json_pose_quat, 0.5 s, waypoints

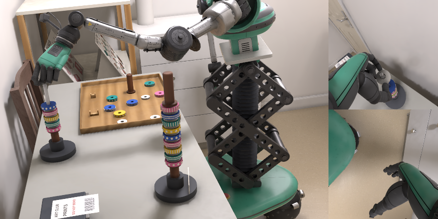R 7 -357 518, -69 16 -70, 60 -42 -68, 96, tips 15 -12 123, 21 106 124, 4 106 125, -13 107 122, -28 104 102. L 684 533 1016, 35 -12 -93, -33 -94 0, 20, tips 17 -22 106, 17 -70 108, 6 -44 67, -10 -41 60, -21 -40 54. Base. Camera 243 1763 1460, 5 -91 -41, -100 -2 -7
{"right": {"position": [0.007, -0.357, 0.518], "rotation": [0.266, -0.794, -0.469, 0.280], "gripper": 0.096, "thumb": [0.015, -0.012, 0.123], "index": [0.021, 0.106, 0.124], "middle": [0.004, 0.106, 0.125], "ring": [-0.013, 0.107, 0.122], "little": [-0.028, 0.104, 0.102]}, "left": {"position": [0.684, 0.533, 1.016], "rotation": [0.029, 0.968, -0.166, 0.184], "gripper": 0.020, "thumb": [0.017, -0.022, 0.106], "index": [0.017, -0.070, 0.108], "middle": [0.006, -0.044, 0.067], "ring": [-0.010, -0.041, 0.060], "little": [-0.021, -0.040, 0.054]}, "base": [0.000, 0.000, 0.000]}

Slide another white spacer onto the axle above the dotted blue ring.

{"left": {"position": [0.685, 0.533, 0.945], "rotation": [0.029, 0.968, -0.166, 0.185], "gripper": 0.017, "thumb": [0.017, -0.023, 0.106], "index": [0.017, -0.066, 0.107]}}
